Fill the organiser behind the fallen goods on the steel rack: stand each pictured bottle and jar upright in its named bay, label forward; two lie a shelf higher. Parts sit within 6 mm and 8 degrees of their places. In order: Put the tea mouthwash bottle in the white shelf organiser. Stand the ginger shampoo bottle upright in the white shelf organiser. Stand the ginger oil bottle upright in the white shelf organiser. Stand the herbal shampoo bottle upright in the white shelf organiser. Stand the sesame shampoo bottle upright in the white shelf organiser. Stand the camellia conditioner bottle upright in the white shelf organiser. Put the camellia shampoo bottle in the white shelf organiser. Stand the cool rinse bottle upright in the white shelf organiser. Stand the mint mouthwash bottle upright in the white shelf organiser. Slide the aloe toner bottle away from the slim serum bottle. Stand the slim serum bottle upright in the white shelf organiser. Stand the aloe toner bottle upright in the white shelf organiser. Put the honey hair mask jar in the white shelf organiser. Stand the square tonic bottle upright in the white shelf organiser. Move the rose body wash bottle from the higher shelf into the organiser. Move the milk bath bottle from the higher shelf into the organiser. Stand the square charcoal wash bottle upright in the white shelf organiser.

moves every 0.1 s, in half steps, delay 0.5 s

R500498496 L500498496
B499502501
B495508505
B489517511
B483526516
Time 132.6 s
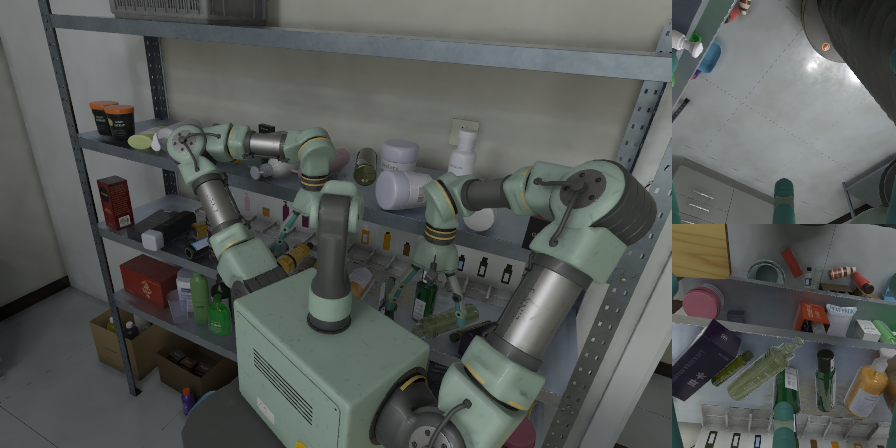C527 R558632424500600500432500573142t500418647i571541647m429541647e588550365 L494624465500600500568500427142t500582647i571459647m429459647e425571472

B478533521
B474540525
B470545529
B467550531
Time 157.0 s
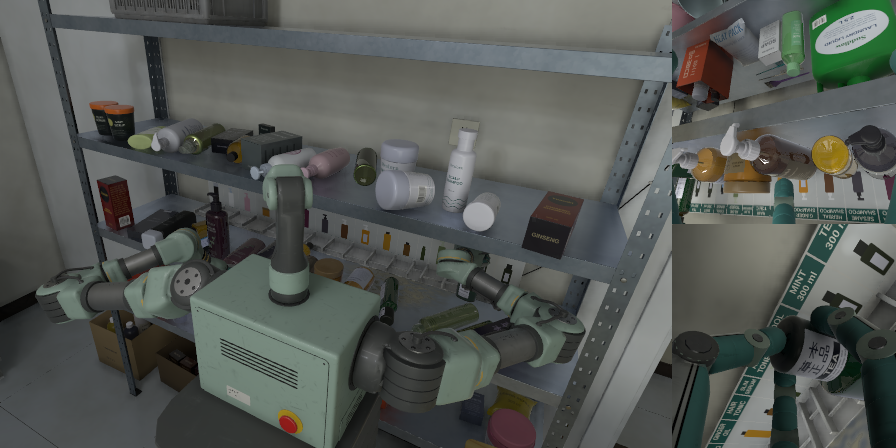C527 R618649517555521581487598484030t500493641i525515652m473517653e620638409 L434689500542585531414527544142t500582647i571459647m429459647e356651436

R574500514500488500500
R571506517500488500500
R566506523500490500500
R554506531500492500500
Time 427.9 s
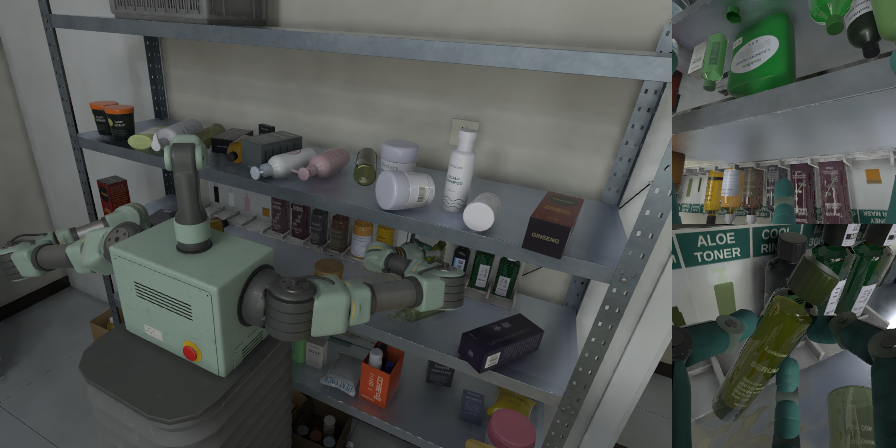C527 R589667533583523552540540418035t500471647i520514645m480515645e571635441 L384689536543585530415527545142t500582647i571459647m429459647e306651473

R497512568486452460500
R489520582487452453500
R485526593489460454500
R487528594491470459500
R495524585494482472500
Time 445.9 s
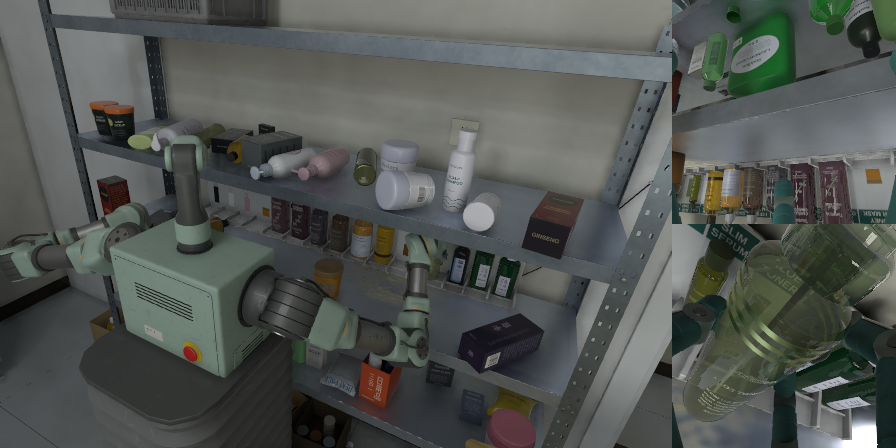C527 R595658542547536581588489454054t500451646i521516644m475515645e555678438 L384689536543585531415527545142t500582647i571459647m429459647e306651473

R518498525
R510496513
R505494504
hold
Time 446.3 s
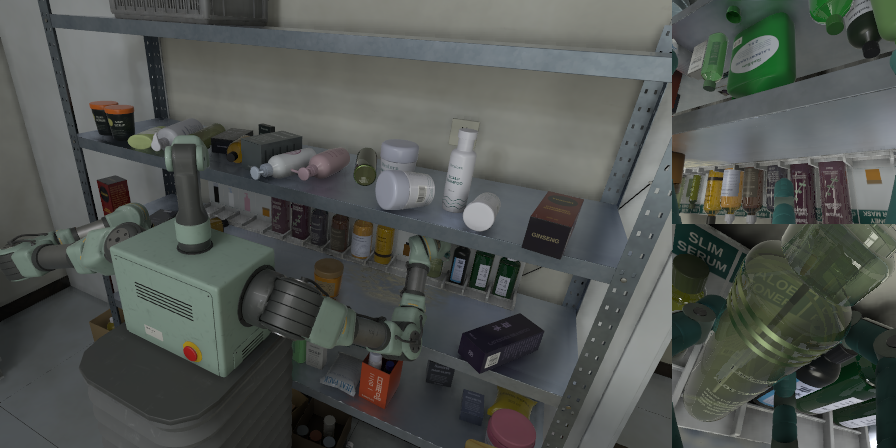C527 R602662551550531581586495448054t500451646i521516644m475516645e551678444 L384689536543585530415527545142t500582647i571459647m429459647e306651473

hold
hold
R500496496
R500498496i495473491m512474489
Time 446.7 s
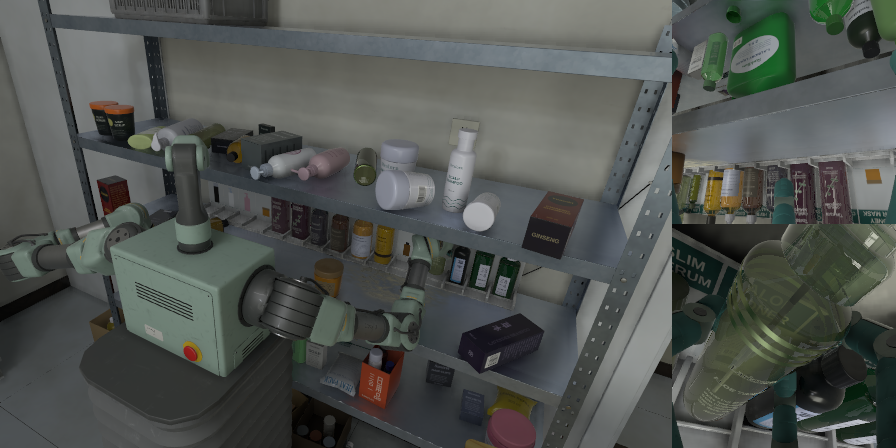C527 R605663555551531580585496447054t500451646i521516644m475516645e550675449 L384689536543585530415527545142t500582647i571459647m429459647e306651473

R499502493501498498500
R499504493
R498506495
R500508496
R500510496
R500508496
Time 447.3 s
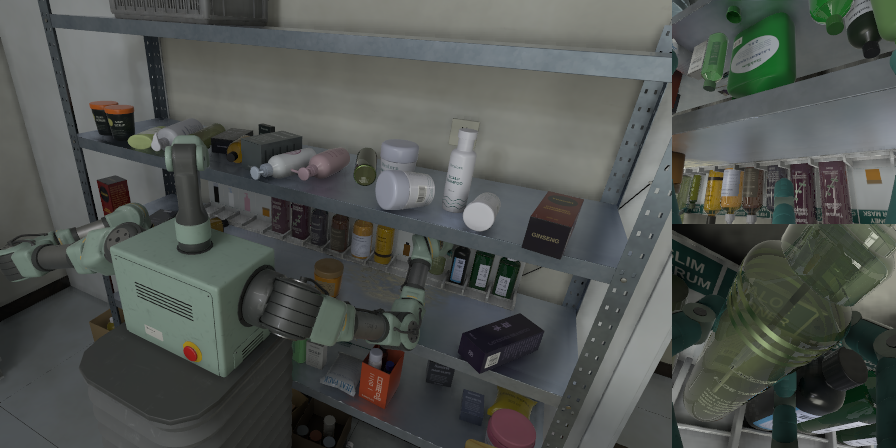C527 R605663556551531580585496447054t500451646i521516644m475516645e550675449 L384689536543585530415527545142t500582647i571459647m429459647e306651473

R499508497
R499506497
R499508497
R500506496
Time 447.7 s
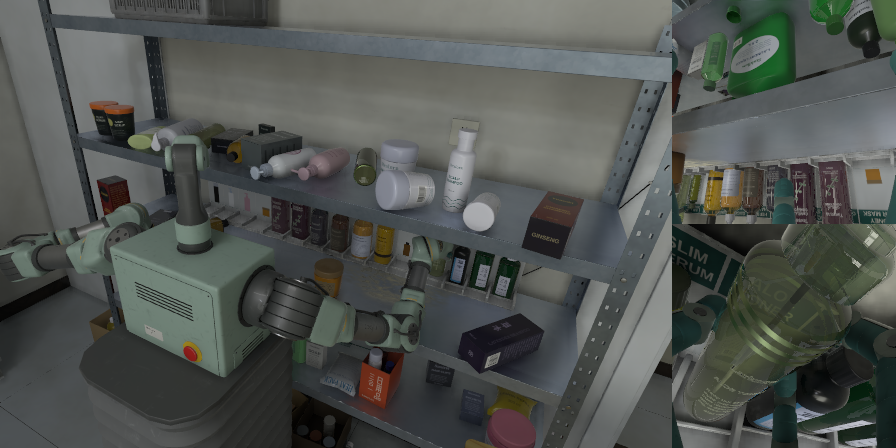C527 R605665555551530581585495448054t500451646i521516644m475516645e550676448 L384689536543585530415527545142t500582647i571459647m429459647e306651473

R500504496
R500494496
hold
R499494497
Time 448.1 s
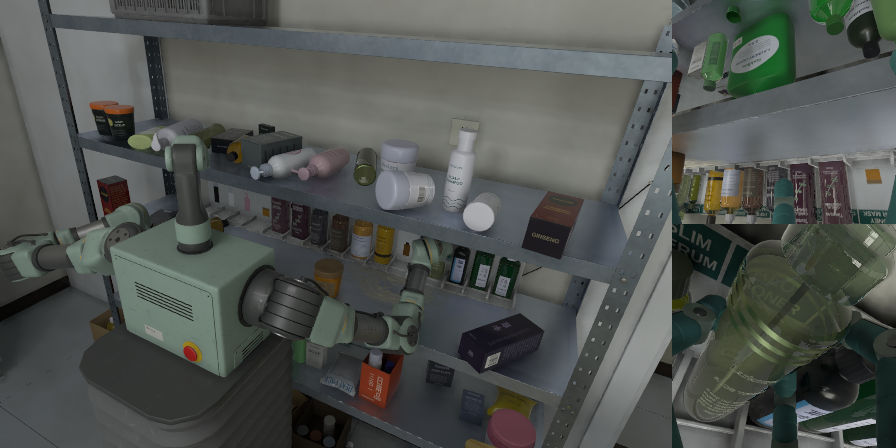C527 R605668556551530581585495448054t500451646i521516644m475516645e550677448 L384689536543585530415527545142t500582647i571459647m429459647e306651473

hold
hold
hold
Rt500540487i494475492m513476490
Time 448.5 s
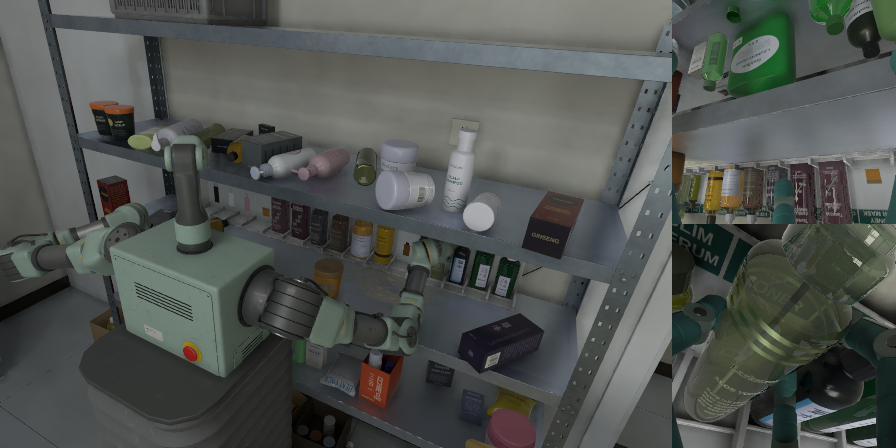C527 R605668555551530581585495448054t500451646i522516644m475516645e549678448 L384689536543585531415527545142t500582647i571459647m429459647e306651473

R499496497t500521496i497487497m508489496
Rt500499500i500500501m500500501
Rt500498500i501500500m498500500
Rt500498500i502501500m497500500
Rt500498500i504501499m496500499
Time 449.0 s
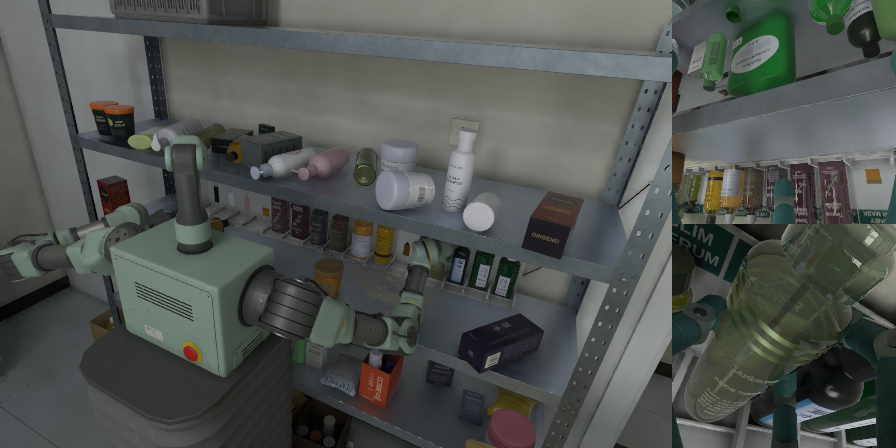C527 R605668556551530581585495448054t500451646i522516644m475516645e549678448 L384689536543585530415527545142t500582647i571459647m429459647e306651473

R499498497t500494500i515506500m486506500
Rt500489500i527511500m477510500
Rt500493500i527511500m478510500
Rt500499501i514505501m489505501
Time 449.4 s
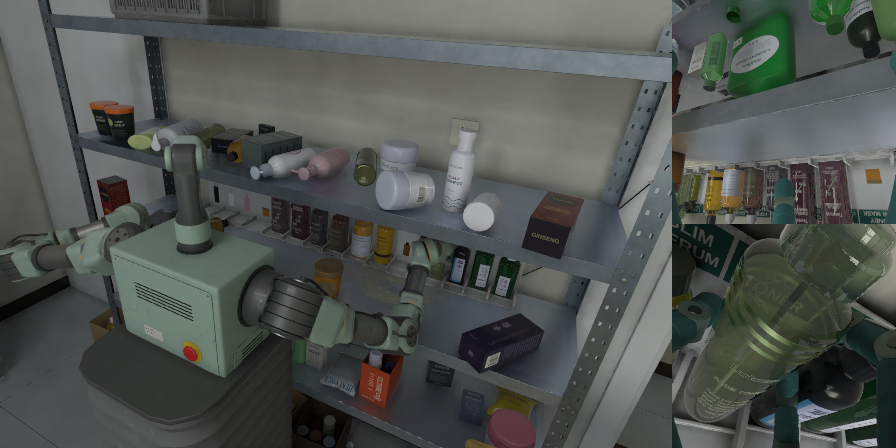C527 R605668556551530581585495448059t500447646i522518645m474518646e549678448 L384689536543585531415527545142t500582647i571459647m429459647e306651473

Rt500503501i502500501m498501501
Rt500503500m501501501
hold
R499498497t500503500m501500500
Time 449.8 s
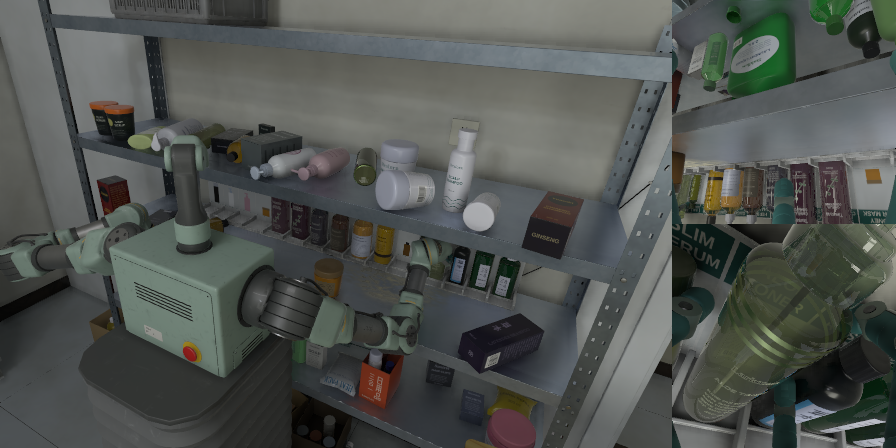C527 R605668556551530581585495448089t500439646i540525646m458525646e549677448 L384689536543585530415527545142t500582647i571459647m429459647e306651473

Rt500505500m501500500
hold
R499498497
hold
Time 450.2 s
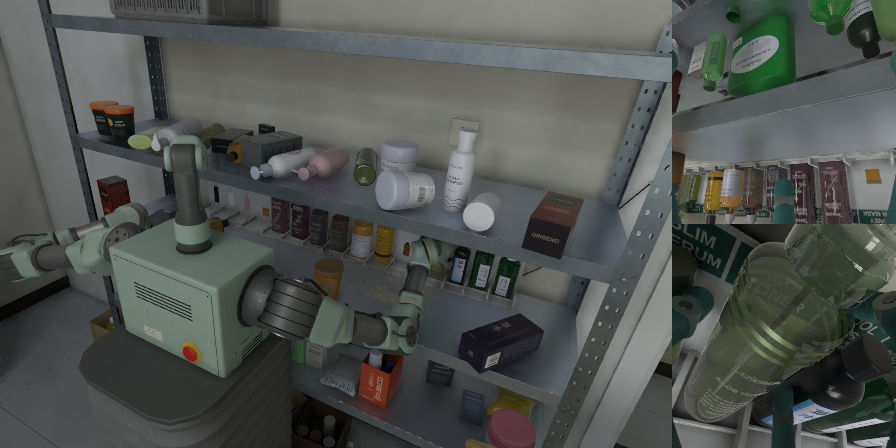C527 R605668556551530581585495448097t500441647i547527646m452527647e549678448 L384689536543585530415527545142t500582647i571459647m429459647e306651473

R496498498
hold
hold
hold
hold
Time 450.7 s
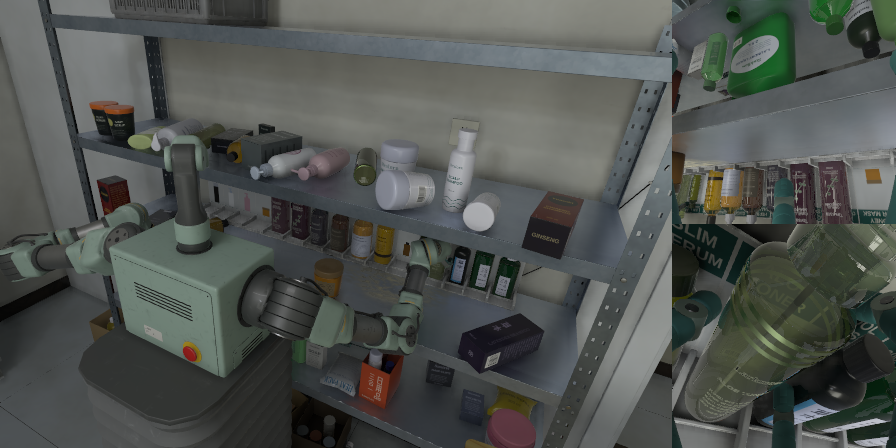C527 R604668556551530581585495448093t500446647i547527646m452527647e549678448 L384689536543585530415527545142t500582647i571459647m429459647e306651473

hold
hold
R502498496
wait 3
R500494494
R498490490
R493482480
R486476470
R482472456496500498500
R476472442493500497500
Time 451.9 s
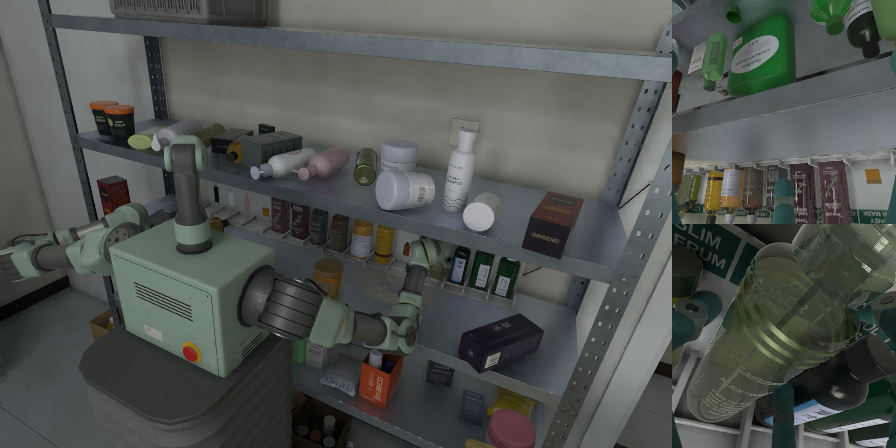C527 R604668556551530581585495448093t500446647i547527646m452527647e549678448 L384689536543585530415527545142t500582647i571459647m429459647e306651473

R471474423486502492500
R466482406479500487500e515520448
R466488390474500485500e521518435
R469496381471500481500e524514428
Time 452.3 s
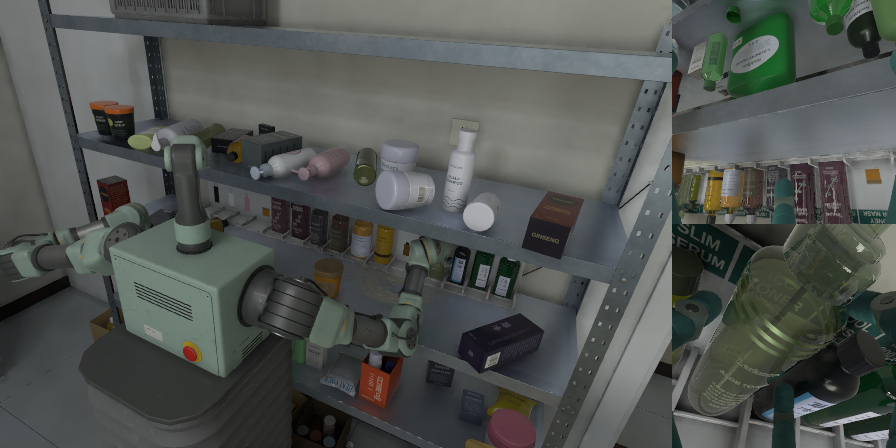C527 R603666553551530581585495448093t500446647i547527646m452527647e549679447 L384689536543585530415527545142t500582647i571459647m429459647e306651473

R474502376469498481500e522512420
R476510375467496480500e525508415
R481514375467496480500e526502407
R485516375468494478500
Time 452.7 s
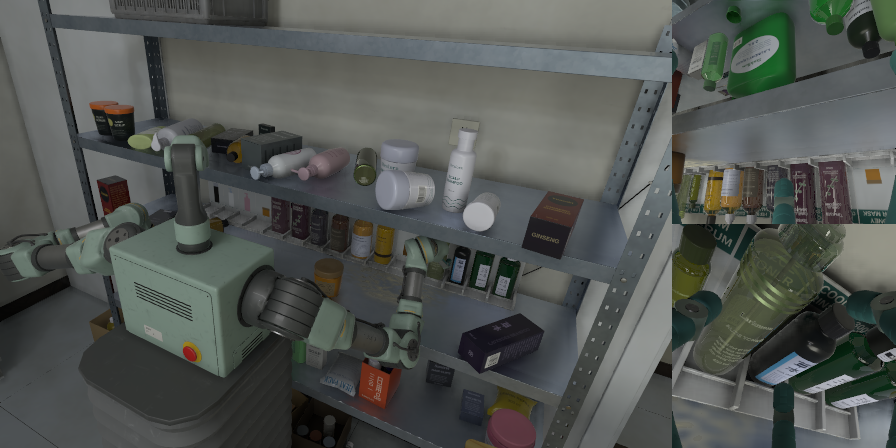C527 R598662541552534578585488448093t500446647i547527646m452527647e550683440 L384689536543585530415527545142t500582647i571459647m429459647e306651473

R490518374468492478500
R494520374466490477500
R499522374466490477500
R503522373466488477500
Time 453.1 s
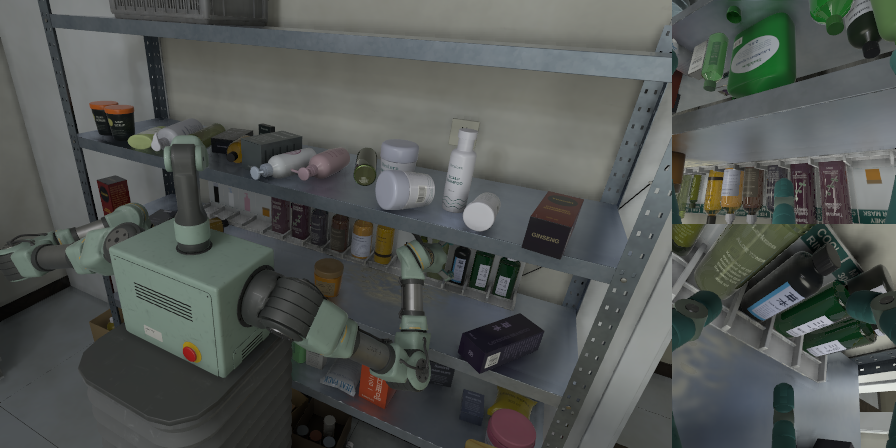C527 R592663520556541572583468453093t500446647i547527646m452527647e555685425 L384689536543585530415527545142t500582647i571459647m429459647e306651473

R507520375465484479500
R509518376464480478500
R512516377462476478500
R515514381462474478500e469456372
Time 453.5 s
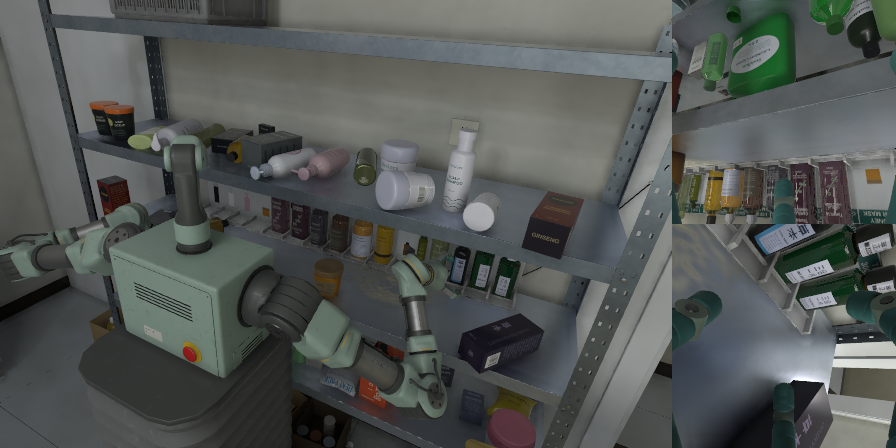C527 R590666497559547566579449465093t500446647i547527646m452527647e559684405 L384689536543585530415527545142t500582647i571459647m429459647e306651473

R513510380462470478500e448480385
R510504376462468478500e433498396
R505500379466466477500
R499494387470466479500
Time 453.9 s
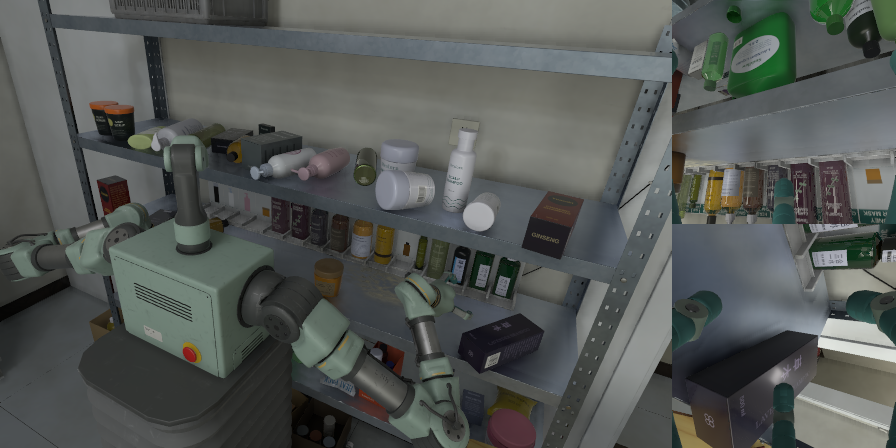C527 R591671475560552561573433485093t500446647i547527646m452527647e561675378 L384689536543585530415527545142t500582647i571459647m429459647e306651473

R496494412476474484500
R494494441483482489500
R497496471492490494500
R499498487497496497500
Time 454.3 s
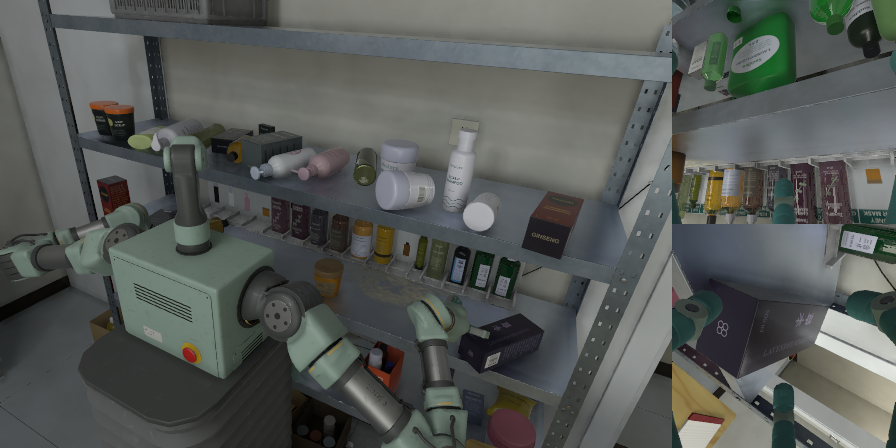C527 R593673453557558559562423515093t500446647i547527646m452527647e553670356 L384689536543585531415527545142t500582647i571459647m429459647e306651473

hold
R501498498
hold
hold
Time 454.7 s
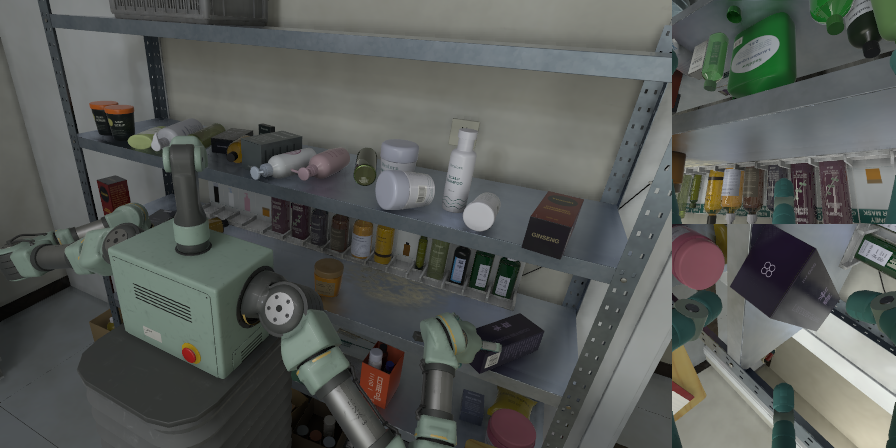C527 R592673437553561559549421537093t500446647i547527646m452527647e541670344 L384689536543585531415527545142t500582647i571459647m429459647e306651473

hold
R498498499
hold
hold
hold
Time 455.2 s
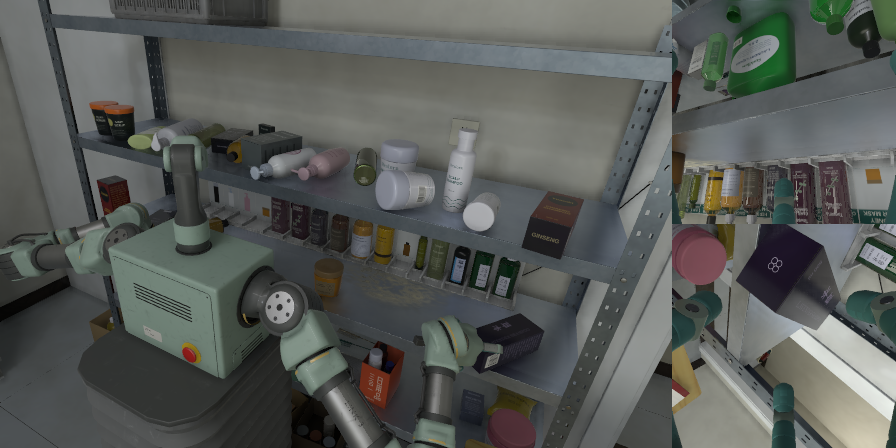C527 R592673435552561559548421539093t500446647i547527646m452527647e540671343 L384689536543585531415527545142t500582647i571459647m429459647e306651474

B500501500
B500506500
R498498499 B500514500
B500523500
B500531500
B499538500
B499544500
B499550500
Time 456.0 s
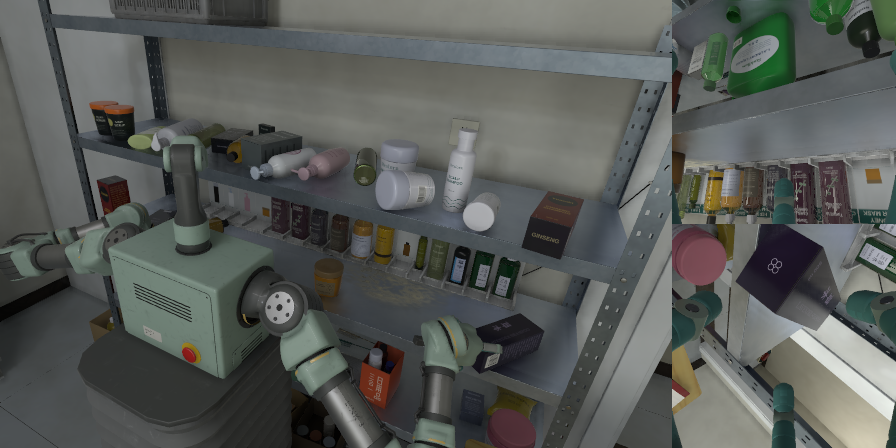C527 R592673435552561559548421539093t500446647i547527646m452527647e539671343 L384689536542585531415526545142t500582647i571459647m429459647e305651474

B500555500
B500559500
B499562500
B499565500
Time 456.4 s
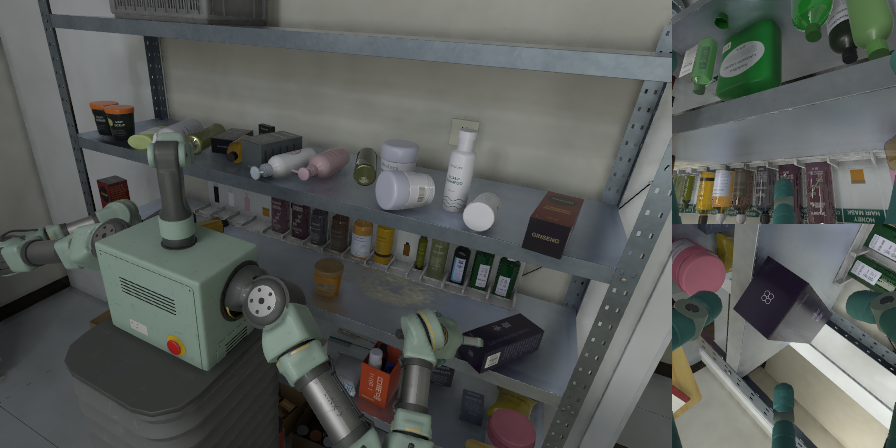C527 R578673443552561559548421539093t500446647i547527646m452527647e524671351 L370689543543585531415527545142t500582647i571459647m429459647e289651481

B499566500
B499567500
B499567500
B500565500
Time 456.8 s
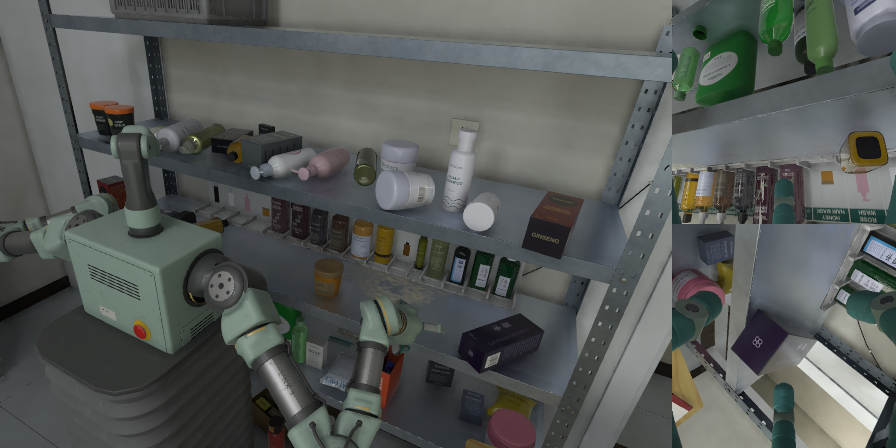C527 R560673451552561559548421539093t500446647i547527646m452527647e507671359 L351689552542585531415526545142t500582647i571459647m429459647e273651490

B500562500
B499559500
B499556500
B500550500
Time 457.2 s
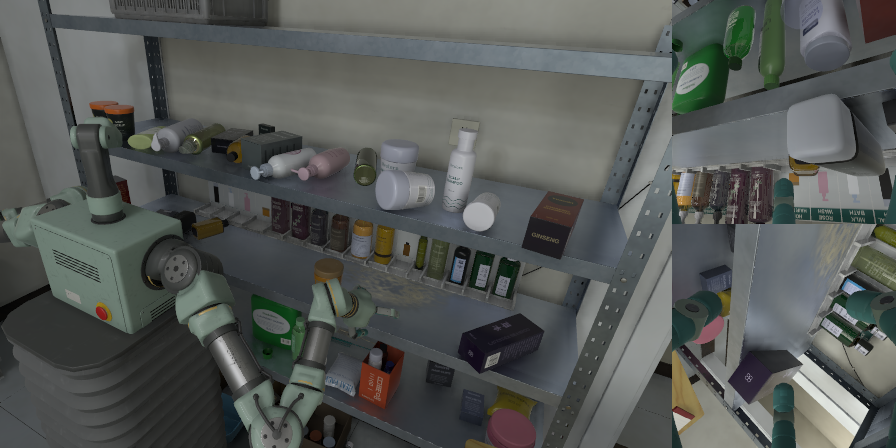C527 R533673464552561559548421539093t500446647i547527646m452527647e482671371 L325689565543585531415527545142t500582647i571459647m429459647e247651502

B500544500
B499538501
B499531501
B500523500
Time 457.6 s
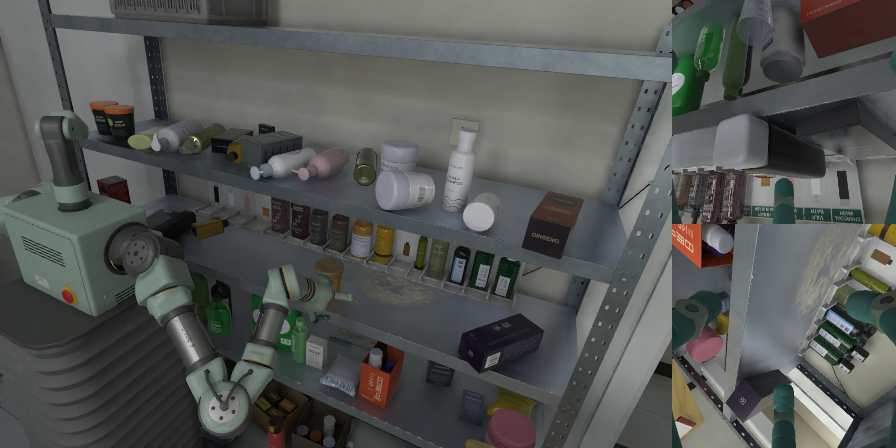C527 R509673477553561559548421539093t500446647i547527646m452527647e457671384 L300689577543585530415527545142t500582647i571459647m429459647e222651514

B500515499
B500507500
hold
hold
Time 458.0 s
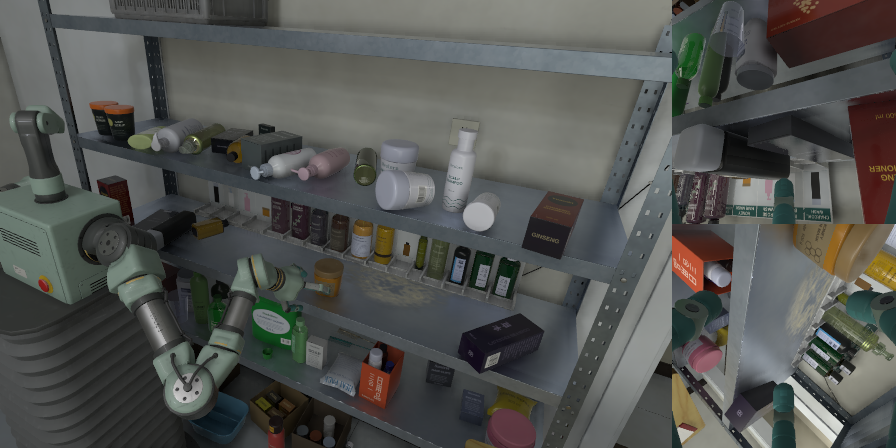C527 R491673485553561559547421539093t500446647i547527646m452527647e439671392 L282689586543585530415527545142t500582647i571459647m429459647e205651523

hold
hold
hold
R500498506500498500500t500493500i506504500m494504500
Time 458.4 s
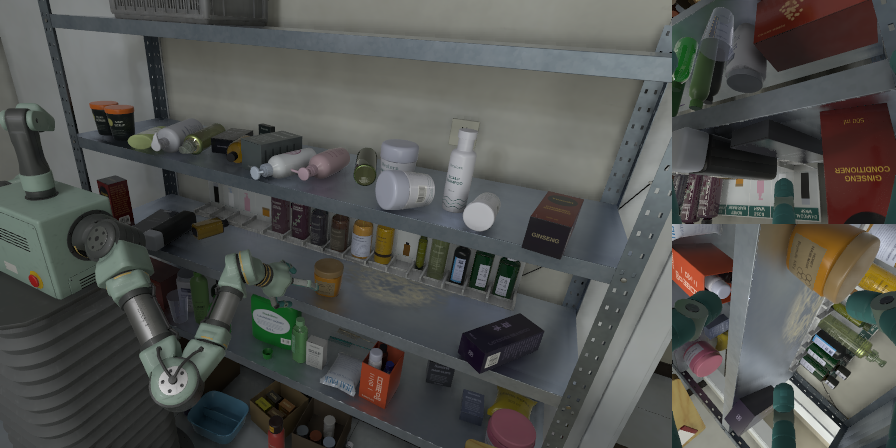C527 R484673489553561559548421539093t500446647i547527646m452527647e433671396 L276689589543585530415527545142t500582647i571459647m429459647e198651526

R508502516501496498500t500484500i513508500m487508500
R521506537499490497500t500484500i515509500m486509500
R530512558499484497500t500488500
R536516574497480497500
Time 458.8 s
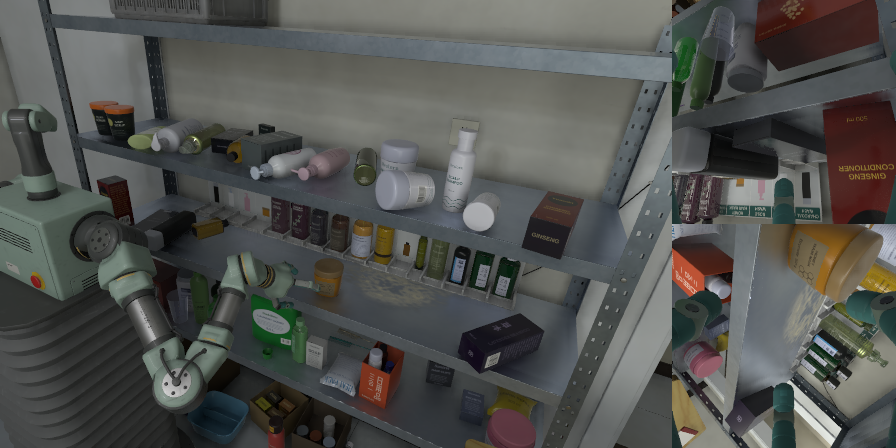C527 R485673488552561560548421539093t500446647i547527646m452527647e433671396 L277689588542585531415526545142t500582647i571459647m429459647e198651526

R540518582498480495500t500498500
R538518581496480494500m499500500
R535516573496482494500
R525512554497486497500
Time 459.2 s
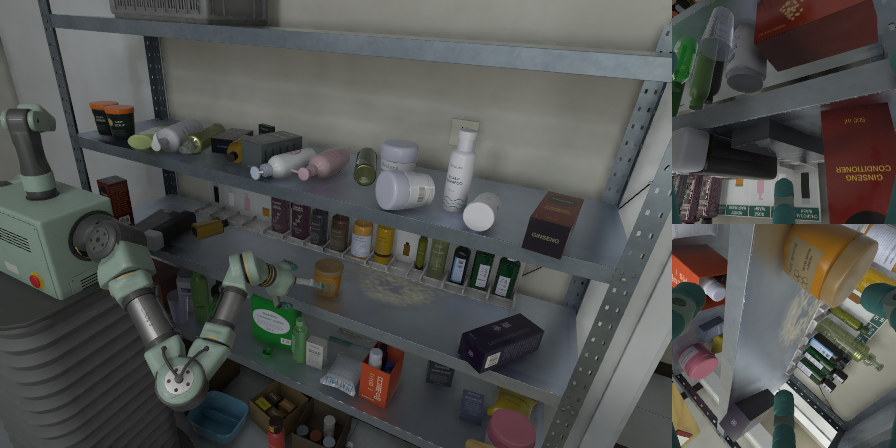C527 R487674493551561561545421541123t500430647i560535647m440535647e438670399 L276689588543585531415527545142t500582647i571459647m429459647e198651526

R516508535499490497500
R506502516
hold
hold
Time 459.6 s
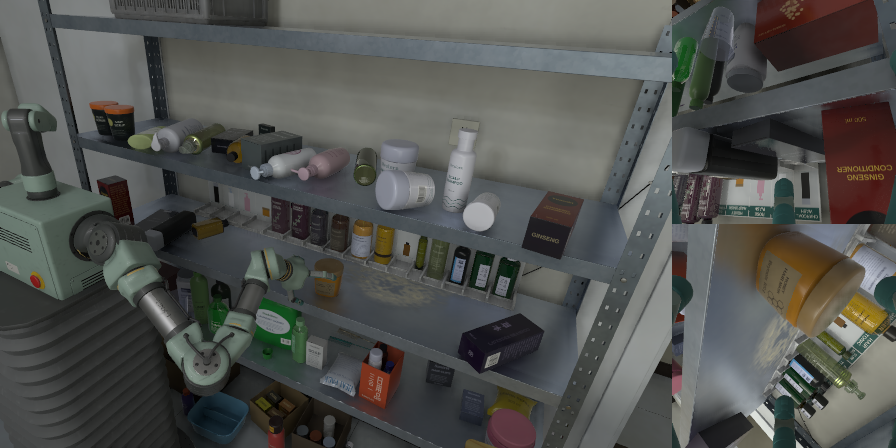C527 R493677506545561565539421547129t500427647i563536647m438536647e445667406 L276689589543585531415527545142t500582647i571459647m429459647e198651526

hold
R502502505
R507508514500498500500e507502514
R516518528498494499500e515500526
